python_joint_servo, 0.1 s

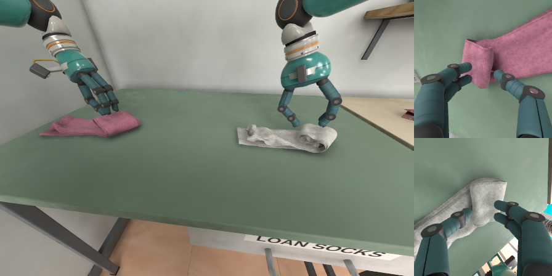R joints 97 34 -94 62 -86 95 -18, 533 -191 196, -19 -38 -91, -39 -82 42, 36, tips 0 -27 145, 12 26 146, -12 26 146. L joints 66 65 -54 64 -73 88 81, 515 352 195, -14 -40 -91, 29 86 -42, 36, tips 0 27 145, 12 -26 146, -12 -26 146. Torso joints 471. Base. Head 9 36. Camera 195 13 358, 80 12 -58, 15 -99 0
right.servo_j([1.693, 0.594, -1.636, 1.083, -1.509, 1.667, -0.307])
right.gripper.move(0.036)
right.move_thumb(0.000, -0.027, 0.145)
right.move_index(0.012, 0.026, 0.146)
right.move_middle(-0.012, 0.026, 0.146)
left.servo_j([1.155, 1.132, -0.943, 1.114, -1.272, 1.534, 1.413])
left.gripper.move(0.036)
left.move_thumb(0.000, 0.027, 0.145)
left.move_index(0.012, -0.026, 0.146)
left.move_middle(-0.012, -0.026, 0.146)
torso.move(0.471)
base.move(0.000, 0.000, 0.000)
head.move(0.149, 0.621)

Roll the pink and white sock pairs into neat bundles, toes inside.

right.servo_j([1.707, 0.743, -1.577, 1.259, -1.482, 1.606, -0.267])
right.gripper.move(0.035)
right.move_thumb(0.000, -0.026, 0.146)
left.servo_j([1.208, 1.182, -0.971, 1.267, -1.352, 1.529, 1.549])
left.gripper.move(0.034)
left.move_thumb(0.000, 0.026, 0.145)
left.move_middle(-0.012, -0.025, 0.146)
